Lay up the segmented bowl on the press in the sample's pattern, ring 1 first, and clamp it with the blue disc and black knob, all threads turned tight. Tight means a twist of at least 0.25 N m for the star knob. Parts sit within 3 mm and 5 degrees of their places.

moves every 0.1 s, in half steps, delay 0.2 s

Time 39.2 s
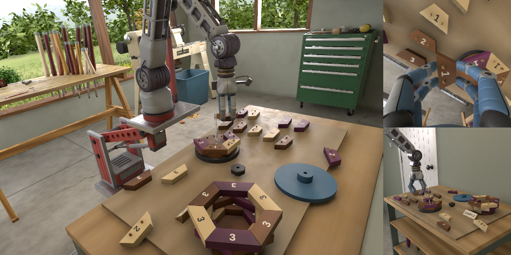C525 R526589458500600500491500400032t518476646i518523645m482524646r482476646e477464508

R485524481498504502500
R498516492
hold
hold
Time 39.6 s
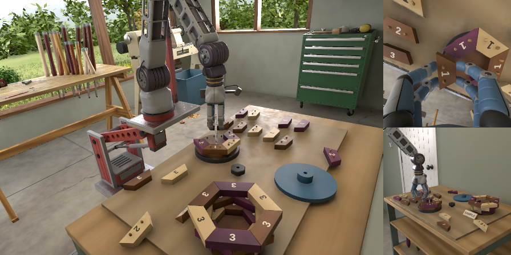C525 R519594452500600499483499401032t518476646i518523645m482524646r482476646e477465504

hold
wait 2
R500502496
R500506492498502500500
R498510492
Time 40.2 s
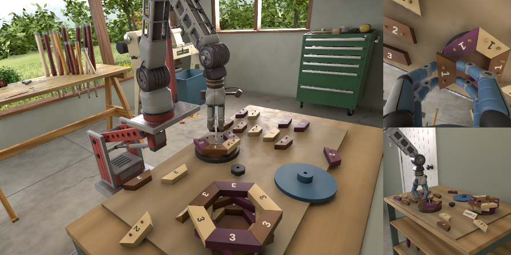C525 R520595452500600499484499401032t518476646i518523645m482524646r482476646e478465503

R498514494
R498516496
R500516498
R500514500
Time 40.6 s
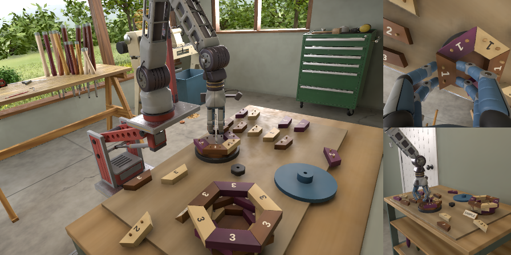C525 R519597450500600498483498402032t518476646i518523645m482524646r482476646e479466501

R500512500
R500510500
R500510500
hold
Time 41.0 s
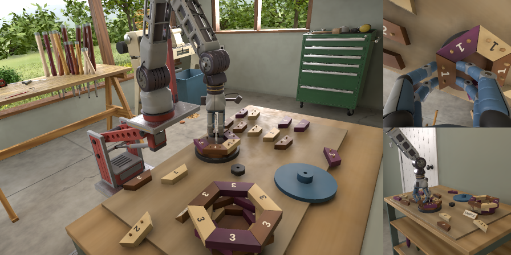C525 R519600450500600498483498402031t518476646i518523645m482523646r482476646e480467500

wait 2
Rt500503499i500495499m500494499r500506499
R500498500t500501500i500499500m500499500r500501500
Rt500499500i500501500m500501500r500499500
hold
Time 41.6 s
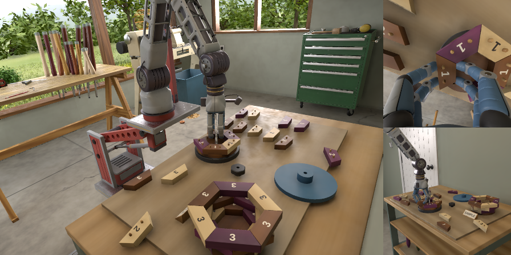C525 R519601450500600498483498402032t518475646i518524646m482524646r482476646e480467500

Rt500499500i500501500m500501500r500499500
R500498500t500499500i500501500m500501500
R500488500t500495500i500505500m500505500r500495500
R504474502t500493500i500507500m500508500r500493500
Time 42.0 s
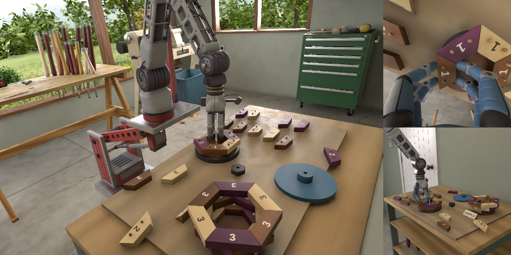C525 R519600450500600498483498402036t518474646i518525646m482526646r482474646e480467500

R517462513i500507500r500493500
R535456524500496500500
R562464533500472500500t500499501i500503501
R586476538502444500500t500499501
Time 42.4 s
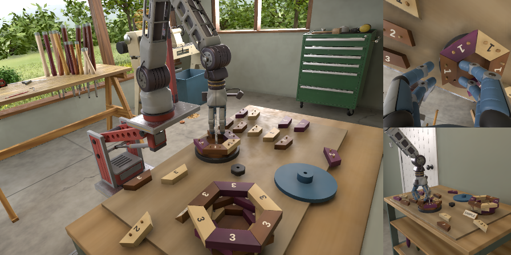C525 R523593453500600498484498401049t518467646i518532646m482533646r482467646e478465505

R594492537502422500500
R589500530502414500500
R587510528502412500500
R585518526502414500500
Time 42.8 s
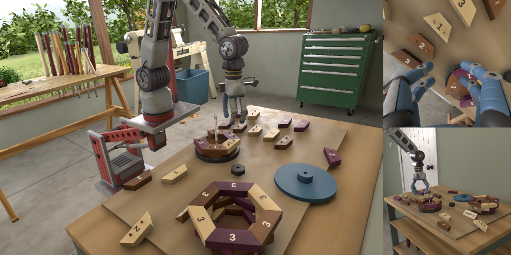C525 R541590460500600498532499405052t518466647i518534647m482533646r482466646e486467506

R577532524502426498500
R565542521502442498500
R541542514502466498500
R520534507
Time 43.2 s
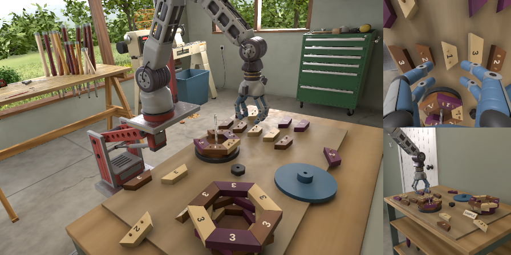C525 R557596465500600500576500435052t518466647i518534647m482533646r482466646e497472504

R504520502
hold
R500500500500500500500
hold
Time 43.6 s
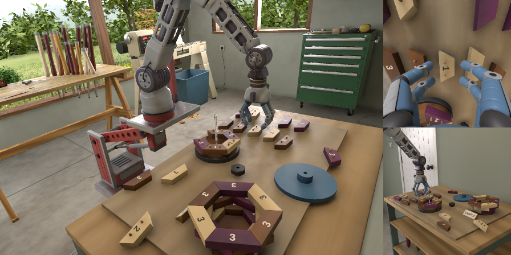C525 R560601466501600500580500439052t518466647i518534647m482533646r482466646e501475503

hold
hold
R498516498t500504500i500496500m500497500r500503500
R496530496t500507500i500493500m500493500r500507500
R496536496t500505500i500490500m500490500r500510500
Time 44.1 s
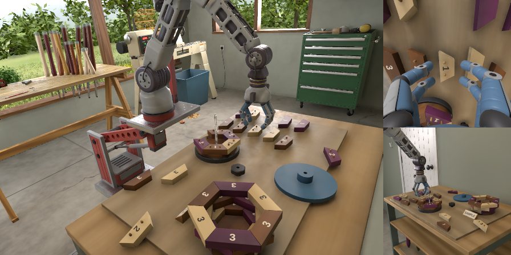C525 R560602466501600500580500440051t518467647i518534647m482533646r482467646e502475503

R498530498t500506500i500495500m500495500r500505500
R500518498t500505500i500495500m500496500r500504500
Rt500504499i500496499m500496499r500504499
R500500500t500506498i500491497m500491498r500509498
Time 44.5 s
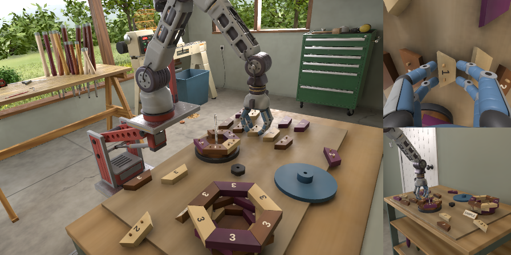C525 R559608465500600500580500440035t518475647i518526647m482525646r482474646e504478500

Rt500508497i500487496m500487496r500513496
hold
R500498500m500489497r500511497
R500486500
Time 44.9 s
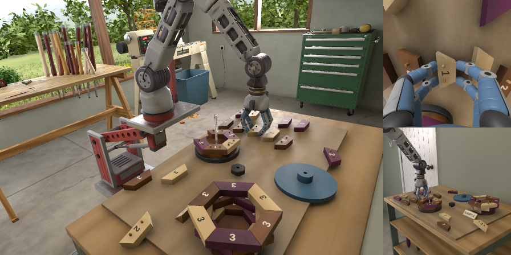C525 R559608465500600500580500440031t518476646i518524646m482524646r482476646e504478500

R494470502
R472456507
R443450511
R412448508500502500500
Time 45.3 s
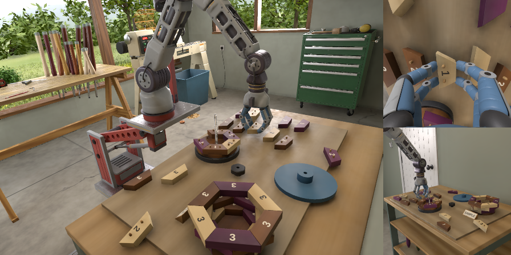C525 R557603465501600500580500440031t518476646i518523646m482524646r482476646e500475502

R392452499
R381458486500502500500
R381464476498504500500
R382472462
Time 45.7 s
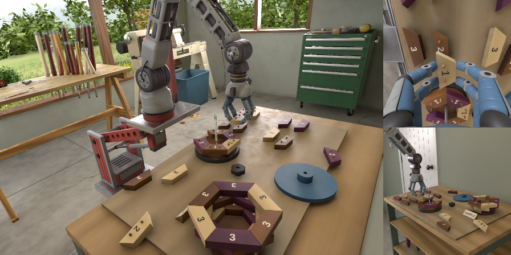C525 R536593465501600500579499439031t518476646i518523646m482524646r482476646e483465509

R386478453
R399488443500502502500
R419498440
R447516441
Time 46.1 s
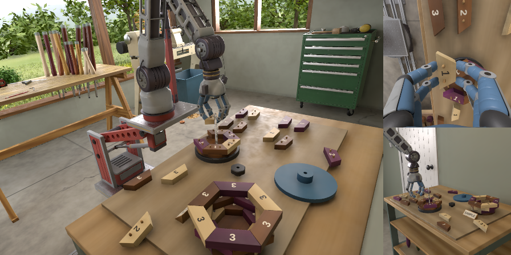C525 R513588457502600499578498437031t518476646i518523646m482524646r482476646e470462512

R470526449
R490528465
R499522484500502500500
R502512494
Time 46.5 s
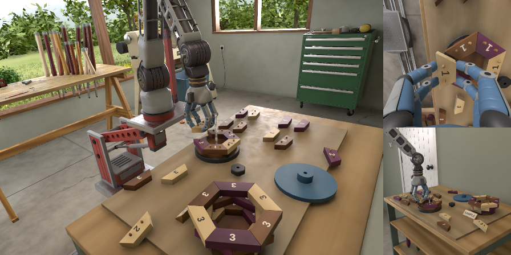C525 R505593447501600499578499437031t518476646i518523646m482524646r482476646e470464504

R502504498
hold
hold
Ri500489497m500504500
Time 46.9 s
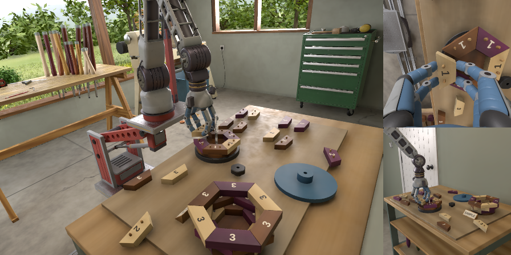C525 R505594446501600499577499436031t518476646i518523646m482524646r482476646e471464503

Ri500492498m500506501r500508498
Rm500506501
Rm500506501r500505499
Rt500505499i500489497m500506501r500503499
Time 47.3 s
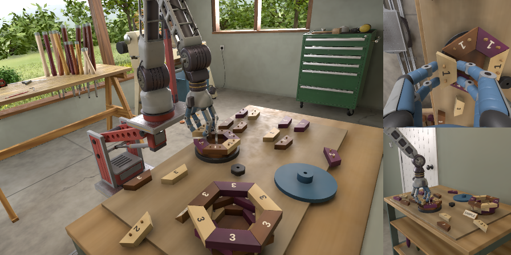C525 R505594446501600499577498436032t518478646i518525647m482529647r482479645e471464503

Rm500506501
Ri500492498m500506501
Rm500506500r500504499
hold
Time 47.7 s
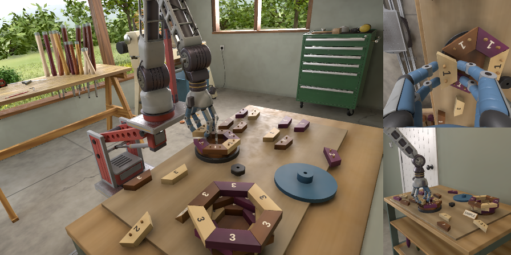C525 R505594446501600499577498436032t518478646i518525647m482536648r482479645e471464503

hold
R502506498498504498500
R502510496498508498500
R504514496
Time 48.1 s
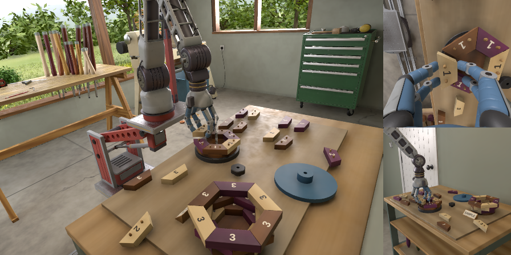C525 R505594446502600499576498435032t518478646i518526647m482540648r482479645e471464503

R504514496
R504516498
R500516500
R500514500
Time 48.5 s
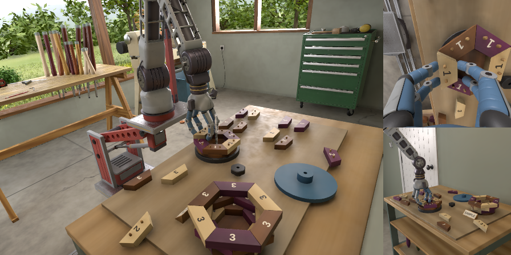C525 R506597445502600498575497434032t518478646i518526647m482540648r482479645e473465500

R500512500
R500512500
R500510500
R500506498
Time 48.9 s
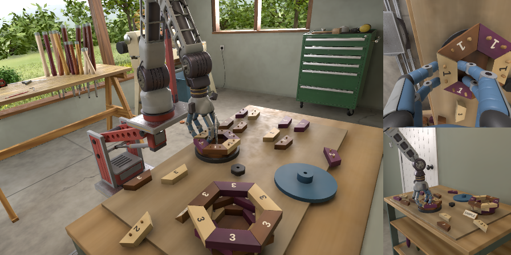C525 R506600445502600498575497434032t518478646i518526647m482540648r482479645e474466499

hold
hold
Rt500502499i500496499m500502500r500502499
Rt500501500i500500501m500499500r500501500
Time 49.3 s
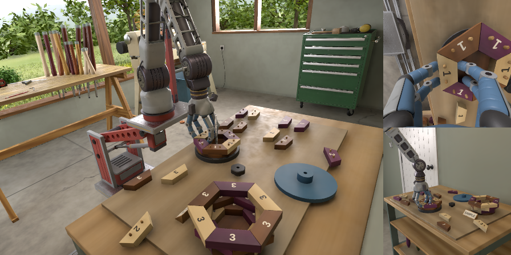C525 R506601445502600498575497434034t518477646i518527647m482541648r482478646e474466498

R500500500t500499500i500501500m500501500r500499500
hold
Rt500499500i500501499m500502500r500499500
R500498500t500499500i500501500m500502500r500499500
R500486500t500496500i500504500m500504500r500496500
R500474504m500503500
R501464518m500501500
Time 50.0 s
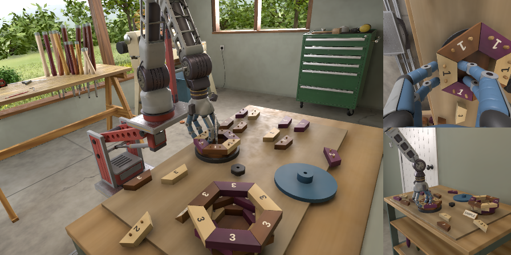C525 R506600445502600498575497434036t518476646i518528647m482542648r482477646e473466499

R506460536500498500500t500498500i500503500m500499500r500497500
R531464558500496500500t500496500i500502500m500498499r500495500
R563474571500492502500m500497499r500495501
R592488576502490502500r500496501
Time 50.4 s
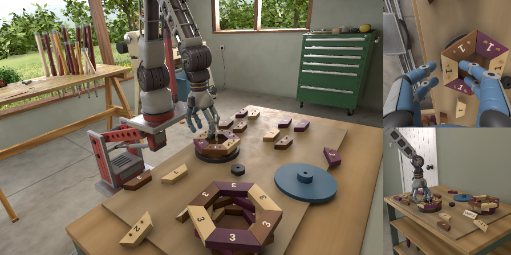C525 R507593450502600498575497434044t518471646i518532647m482543648r482473646e470463508

R607500575502488502500m500499500
R615512572502490502500t500499501m500498500
R615520566502490502500r500499500
R598532555504492500500m500497500
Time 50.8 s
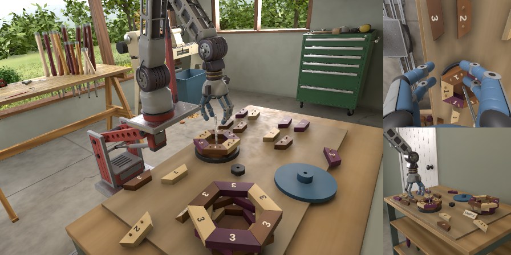C525 R526591465501600498580498440048t518468646i518532647m482541647r482468647e478463512

R576540542502494500500m500497500
R545542524m500497500
R521536511m500497500
R506520502m500497500
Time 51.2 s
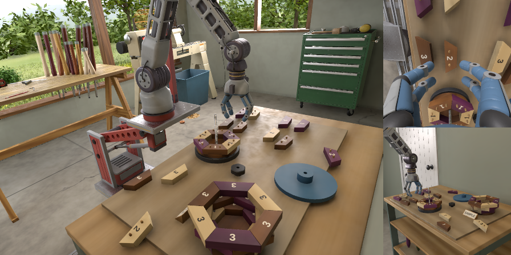C525 R545597476499600499583500444049t518468647i518532647m482538647r482468647e491468511

R502508500m500497500
Rm500497500
hold
hold
